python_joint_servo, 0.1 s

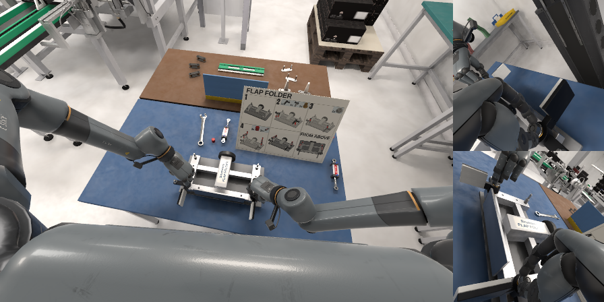R joints 42 65 -110 119 -31 -36 97, 322 -90 90, 3 4 -100, 74 67 5, 0, tips 17 35 122, 24 57 124, 6 45 64, -13 42 57. L joints 76 59 -137 95 -9 35 33, 360 186 90, -1 -6 -100, 51 86 -5, 2, tips 15 -34 123, 25 -59 124, 6 -45 64, -13 -42 57. Torso joints 887. Base. Head 4 60. Camera 115 7 775, 50 3 -87, 7 -100 0
right.servo_j([0.733, 1.133, -1.928, 2.084, -0.540, -0.625, 1.687])
right.gripper.move(0.000)
right.move_thumb(0.017, 0.035, 0.122)
right.move_index(0.024, 0.057, 0.124)
right.move_middle(0.006, 0.045, 0.064)
right.move_ring(-0.013, 0.042, 0.057)
left.servo_j([1.327, 1.029, -2.386, 1.658, -0.163, 0.608, 0.574])
left.gripper.move(0.002)
left.move_thumb(0.015, -0.034, 0.123)
left.move_index(0.025, -0.059, 0.124)
left.move_middle(0.006, -0.045, 0.064)
left.move_ring(-0.013, -0.042, 0.057)
torso.move(0.887)
base.move(0.000, 0.000, 0.000)
head.move(0.069, 1.048)

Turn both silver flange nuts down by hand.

right.servo_j([0.602, 1.042, -1.856, 2.116, -0.455, -1.031, 1.853])
right.move_thumb(0.020, 0.056, 0.114)
right.move_index(0.022, 0.036, 0.114)
right.move_middle(0.006, 0.044, 0.064)
right.move_ring(-0.013, 0.041, 0.057)
left.servo_j([1.307, 0.899, -2.293, 1.479, -0.478, 0.872, 0.602])
left.gripper.move(0.000)
left.move_thumb(0.022, -0.059, 0.113)
left.move_index(0.023, -0.037, 0.114)
left.move_ring(-0.013, -0.041, 0.057)
torso.move(0.890)
